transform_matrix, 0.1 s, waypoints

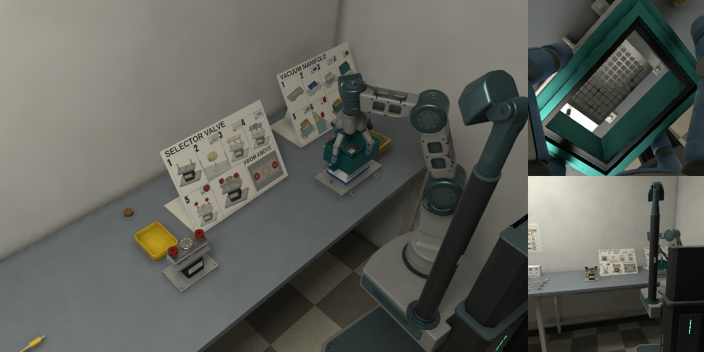R 496 -66 154, 3 -24 -97, -99 -15 0, 113, tips 0 -65 157, 97 0 156, 0 66 158, -97 0 156. Base. Camera -357 909 1131, 61 -43 -67, -57 -82 1
matrix: 0.142 -0.989 0.032 0.496 -0.960 -0.146 -0.240 -0.066 0.242 0.003 -0.970 0.154; gripper: 0.113; thumb: 0.000 -0.065 0.157; index: 0.097 0.000 0.156; middle: 0.000 0.066 0.158; ring: -0.097 0.000 0.156
base: 0.000 0.000 0.000

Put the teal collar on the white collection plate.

matrix: 0.146 -0.988 0.039 0.496 -0.960 -0.151 -0.237 -0.065 0.240 -0.003 -0.971 0.152; gripper: 0.098; thumb: 0.000 -0.030 0.151; middle: 0.000 0.012 0.144
base: 0.000 0.000 0.001
